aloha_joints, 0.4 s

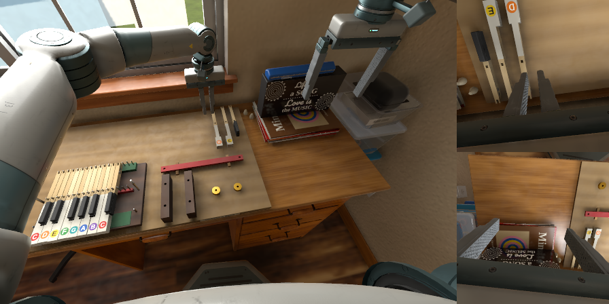R joints 109 55 -88 112 -73 102 -121, 527 -311 281, 0 0 -100, 0 100 0, 128. L joints 94 9 -103 64 -81 80 -120, 723 23 80, -1 0 -100, -10 99 0, 19. Torso joints 649. Base. Camera 131 -8 577, 60 -5 -80, -8 -100 0
[1.634, 0.154, -1.801, 1.115, -1.411, 1.403, -2.102, 0.14, 1.901, 0.965, -1.537, 1.960, -1.279, 1.778, -2.113, 1.00, 0.649, 0.000, 0.000, 0.000]

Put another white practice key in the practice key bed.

[1.591, 0.078, -1.803, 0.973, -1.426, 1.386, -2.161, 0.14, 1.902, 0.964, -1.537, 1.960, -1.278, 1.778, -2.111, 1.00, 0.650, 0.000, 0.000, 0.000]
